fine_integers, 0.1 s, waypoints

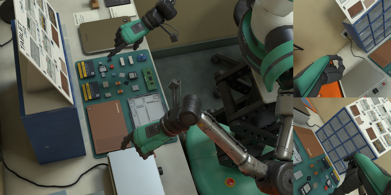R 510 -149 151, 40 -10 -91, 83 46 32, 72, tips 15 -12 123, 15 106 124, 6 44 74, -10 40 66, -21 39 60. L 500 324 275, 0 0 -100, -100 0 0, 0, tips 32 -78 94, 29 -109 121, 5 -41 64, -10 -38 59, -22 -37 55. Base. Camera 604 914 1370, -10 -57 -82, -99 15 1
51011,-14914,15117,14376,23161,1783,7189,1508,-1227,12299,1538,10555,12376,604,4370,7414,-974,4026,6631,-2106,3887,5994,50023,32433,27532,22216,-22206,-6,0,3246,-7831,9441,2880,-10934,12140,542,-4054,6407,-973,-3766,5891,-2202,-3747,5472,0,0,0

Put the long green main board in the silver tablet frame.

47816,-15936,12617,18905,23455,704,7096,1492,-1200,12307,1564,10563,12422,606,4369,7405,-976,4025,6615,-2086,3894,5998,50049,32447,27569,22218,-22211,-8,0,3302,-7749,9408,2872,-10865,12134,538,-4069,6383,-1023,-3706,5904,-2117,-3711,5478,-23,-11,-2
